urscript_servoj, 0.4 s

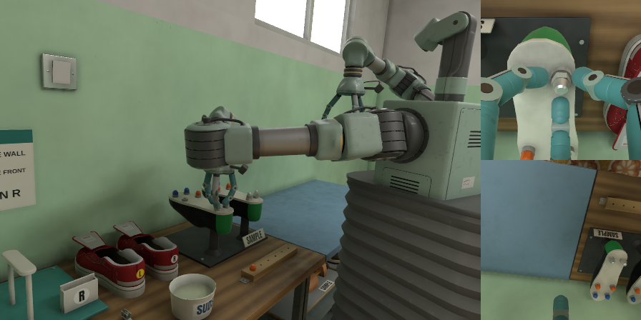R joints 116 22 -75 105 -109 134 131, 379 -59 444, 0 0 -100, 0 100 0, 142, tips 0 -82 147, 71 41 147, -71 41 147. L joints 72 69 -68 109 -135 119 140, 432 399 188, 0 0 -100, -78 63 0, 25, tips 0 20 147, 18 -11 146, -18 -11 146. Torso joints 370. Base. Camera -408 834 483, 84 -51 -17, -50 -86 6
servoj([2.0163, 0.3776, -1.3069, 1.8358, -1.9073, 2.3384, 2.2932]) # right
rq_move(0) # right
set_thumb([0.000, -0.082, 0.147]) # right
set_index([0.071, 0.041, 0.147]) # right
set_middle([-0.071, 0.041, 0.147]) # right
servoj([1.2612, 1.2052, -1.1932, 1.9066, -2.3496, 2.0741, 2.4384]) # left
rq_move(210) # left
set_thumb([0.000, 0.020, 0.147]) # left
set_index([0.018, -0.011, 0.146]) # left
set_middle([-0.018, -0.011, 0.146]) # left
set_torso([0.370])
set_base([0.000, 0.000, 0.0000])

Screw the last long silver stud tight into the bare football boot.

servoj([1.2203, 1.2024, -1.1518, 1.9054, -2.3689, 2.0854, 2.6713]) # left
set_index([0.019, -0.011, 0.146]) # left
set_middle([-0.017, -0.010, 0.146]) # left
set_base([0.000, 0.000, -0.0002])
